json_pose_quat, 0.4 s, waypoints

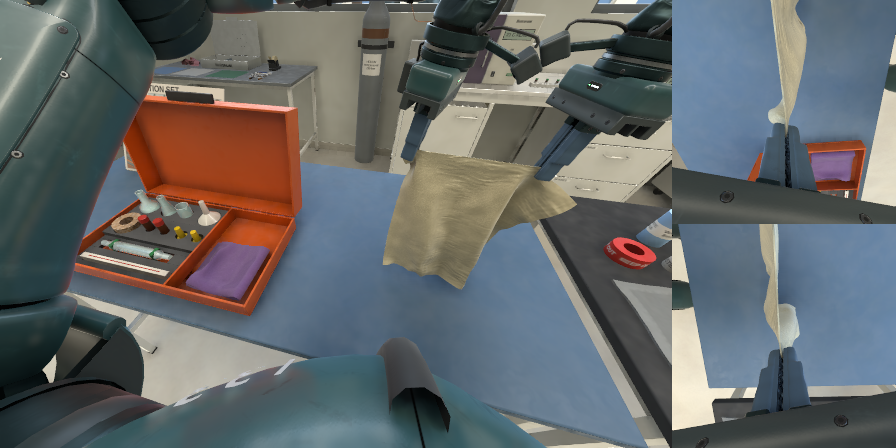R 473 -206 280, -3 12 -99, 98 19 0, 2. L 473 -12 287, 5 13 -99, -95 33 0, 2. Base. Head 14 44. Camera 109 20 458, 70 17 -69, 24 -97 0
{"right": {"position": [0.473, -0.206, 0.280], "rotation": [0.047, -0.636, -0.769, -0.037], "gripper": 0.002}, "left": {"position": [0.473, -0.012, 0.287], "rotation": [0.056, -0.579, 0.812, 0.039], "gripper": 0.002}, "base": [0.000, 0.000, 0.000], "head": [0.245, 0.768]}

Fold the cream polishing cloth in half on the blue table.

{"right": {"position": [0.474, -0.177, 0.306], "rotation": [0.052, -0.626, -0.777, -0.036], "gripper": 0.003}, "left": {"position": [0.475, 0.028, 0.314], "rotation": [0.089, -0.579, 0.808, 0.065], "gripper": 0.000}, "head": [0.244, 0.768]}
